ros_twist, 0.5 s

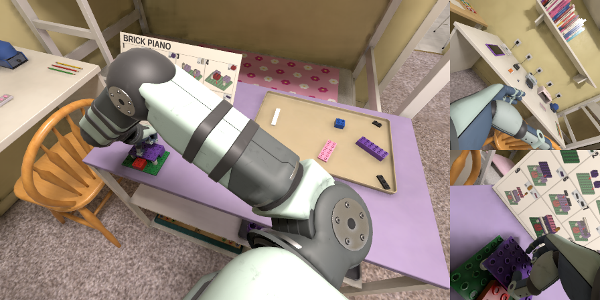R 580 -195 34, -2 9 -100, 41 -91 -9, 25, tips 13 13 91, 14 64 91, 5 37 55, -8 36 49. L 501 261 256, 78 -62 9, -61 -73 31, 81, tips 13 10 103, 18 -89 104, 3 -89 105, -11 -90 102. Base. Head -47 53. Camera 104 -53 589, 40 -44 -80, -74 -68 0

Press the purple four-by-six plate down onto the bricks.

right_twist: {linear: {x: -0.001, y: 0.000, z: 0.023}, angular: {x: -0.18, y: -0.06, z: 0.00}}
right_gripper: {position: 0.028}
right_thumb: {thumb_x: -0.002, thumb_y: -0.001, thumb_z: 0.000}
right_index: {index_x: -0.002, index_y: 0.004, index_z: 0.000}
right_middle: {middle_x: 0.000, middle_y: 0.000, middle_z: 0.010}
right_ring: {ring_x: 0.000, ring_y: -0.003, ring_z: 0.011}
left_twist: {linear: {x: 0.000, y: 0.001, z: 0.000}, angular: {x: 0.00, y: 0.00, z: 0.00}}
left_gripper: {position: 0.081}
left_thumb: {thumb_x: 0.000, thumb_y: 0.000, thumb_z: 0.000}
left_index: {index_x: 0.000, index_y: 0.000, index_z: 0.000}
left_middle: {middle_x: 0.000, middle_y: 0.000, middle_z: 0.000}
left_ring: {ring_x: 0.000, ring_y: 0.000, ring_z: 0.000}
cmd_vel: {linear: {x: 0.000, y: 0.000}, angular: {z: 0.000}}
head: {pan: 0.00, tilt: 0.00}
